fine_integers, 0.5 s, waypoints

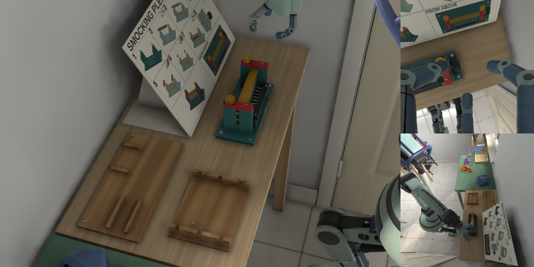R 405 -227 190, 38 -18 -91, -69 -71 -14, 62, tips 0 -39 147, 34 20 147, -34 20 147. Base. Camera 171 927 1051, 24 -64 -73, -95 -31 -4
40549,-22660,18981,28048,-11923,6672,6232,0,-3917,14687,3368,1997,14695,-3383,1969,14719,0,0,0

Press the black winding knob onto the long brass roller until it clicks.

done
